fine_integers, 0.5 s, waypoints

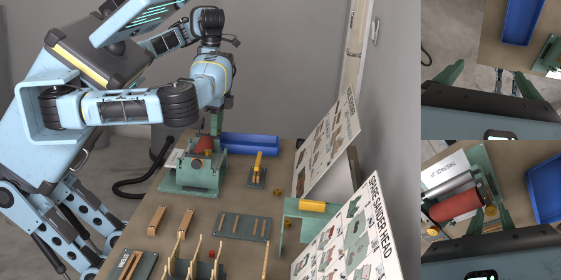R 458 21 131, -1 1 -100, 16 99 1, 32. L 386 281 211, 0 0 -100, 0 -100 0, 110. Base. Camera 699 -1559 752, -15 91 -38, 98 18 4
45777,2136,13050,-2472,-31256,-123,3232,38577,28103,21095,31400,9,34,11000,0,0,0

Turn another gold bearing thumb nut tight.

45796,2098,13065,15486,-27304,-251,3232,38568,28094,21087,31400,9,33,11000,-1,-7,-2
